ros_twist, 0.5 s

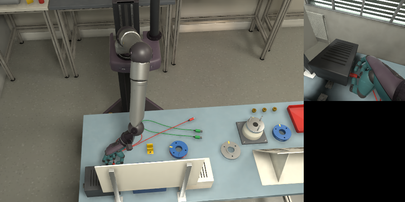R 655 -98 51, 44 -2 -90, -6 -100 0, 9, tips 14 30 107, 19 62 108, 6 45 64, -10 43 57, -22 42 52. Base. Camera 1312 32 1471, -59 5 -81, 7 100 1

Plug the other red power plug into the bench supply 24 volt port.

twist: {linear: {x: -0.079, y: 0.105, z: 0.119}, angular: {x: 0.01, y: -0.19, z: 0.54}}
gripper: {position: 0.010}
thumb: {thumb_x: 0.002, thumb_y: 0.004, thumb_z: -0.001}
index: {index_x: -0.003, index_y: 0.000, index_z: -0.001}
middle: {middle_x: 0.000, middle_y: -0.002, middle_z: 0.013}
ring: {ring_x: 0.000, ring_y: -0.008, ring_z: 0.011}
little: {little_x: 0.000, little_y: -0.005, little_z: 0.009}
cmd_vel: {linear: {x: -0.001, y: 0.000}, angular: {z: 0.000}}
